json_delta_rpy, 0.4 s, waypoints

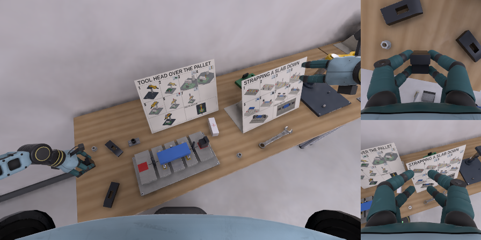R 499 -388 1269, 76 7 -64, 9 -100 0, 24, tips 19 -20 131, 19 20 131, -19 20 131, -19 -20 131. L 339 417 885, 15 -23 -96, -83 -56 1, 25, tips 19 20 131, 19 -22 131, -19 -21 131, -19 20 131. Base. Head 0 57. Camera 123 1 1587, 54 0 -84, 0 -100 0

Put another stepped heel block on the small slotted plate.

{"right": {"position": {"x": -0.3, "y": -0.2, "z": 0.0}, "rotation": {"roll": 0.0, "pitch": -0.1, "yaw": 0.0}, "index": {"index_x": 0.0, "index_y": 0.2, "index_z": 0.0}, "middle": {"middle_x": 0.0, "middle_y": 0.1, "middle_z": 0.0}, "ring": {"ring_x": 0.0, "ring_y": -0.5, "ring_z": -0.1}}, "left": {"position": {"x": 1.2, "y": -38.7, "z": 6.2}, "rotation": {"roll": -0.4, "pitch": 0.0, "yaw": -31.3}, "grip": 0.09, "thumb": {"thumb_x": -0.1, "thumb_y": -25.9, "thumb_z": -12.4}, "index": {"index_x": 0.0, "index_y": 37.3, "index_z": -20.8}, "middle": {"middle_x": 0.0, "middle_y": 39.1, "middle_z": -22.0}, "ring": {"ring_x": 0.0, "ring_y": -36.2, "ring_z": -19.9}}}
